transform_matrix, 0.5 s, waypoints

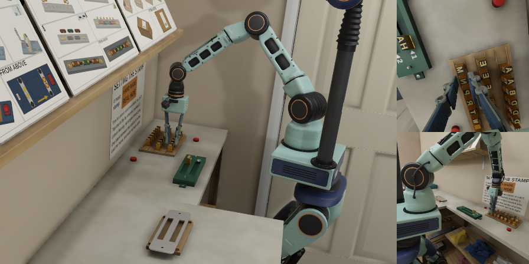R 544 24 881, 0 0 -100, 98 21 0, 24. Base. Camera -293 1864 1665, 34 -87 -35, -91 -40 10
matrix: -0.215 0.977 0.000 0.544 0.977 0.215 -0.002 0.024 -0.002 0.000 -1.000 0.881; gripper: 0.024
base: 0.000 0.000 0.000

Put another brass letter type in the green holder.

matrix: -0.214 0.977 0.001 0.544 0.977 0.214 -0.001 0.024 -0.001 0.001 -1.000 0.872
